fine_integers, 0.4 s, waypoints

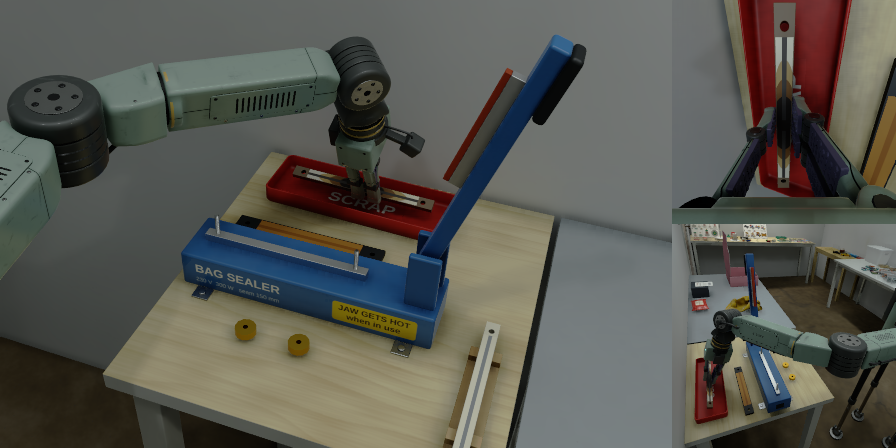R 831 -419 46, 33 -11 -94, -88 32 -35, 17. Base. Camera -114 -377 736, 77 0 -63, 3 -100 3
83064,-41934,4644,-16693,23746,-4238,1722,0,0,0

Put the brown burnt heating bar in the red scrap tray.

83106,-41915,2809,-16795,23660,-4219,935,-50,23,1
